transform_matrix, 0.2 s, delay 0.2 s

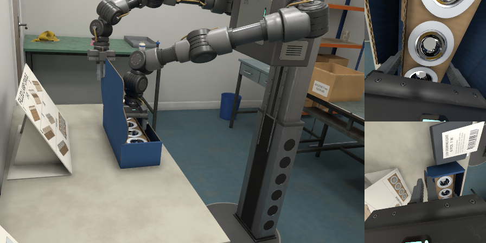R 671 -258 201, 0 17 -98, -100 0 0, 10. L 600 -8 50, 6 0 -100, 100 -1 6, 99. Base. Camera 922 1206 633, -38 -84 -38, -92 36 11
right matrix: -0.003 -1.000 0.003 0.671 -0.985 0.003 0.173 -0.258 -0.173 -0.002 -0.985 0.201; gripper: 0.010
left matrix: 0.009 0.998 0.056 0.600 1.000 -0.009 0.004 -0.008 0.004 0.056 -0.998 0.050; gripper: 0.099
base: 0.000 0.000 0.000

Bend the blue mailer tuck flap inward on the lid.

right matrix: -0.003 -1.000 0.003 0.672 -0.985 0.003 0.173 -0.259 -0.173 -0.002 -0.985 0.200; gripper: 0.001
left matrix: 0.009 0.998 0.056 0.600 1.000 -0.009 0.003 -0.008 0.004 0.056 -0.998 0.050
